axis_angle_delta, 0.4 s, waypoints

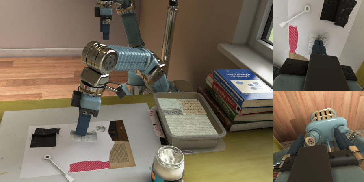R 308 57 881, 0 0 -100, 0 -100 0, 94. L 441 638 790, 24 11 -97, 0 -99 -11, 2. Camera 460 1265 1295, -23 -83 -51, -97 22 8

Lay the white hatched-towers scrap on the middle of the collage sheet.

right position: 0.0 0.0 0.0; rotation: 0.89 -0.44 -0.13 0.1
left position: 1.3 1.1 -2.4; rotation: 0.21 -0.98 -0.06 0.4; gripper: 1.6
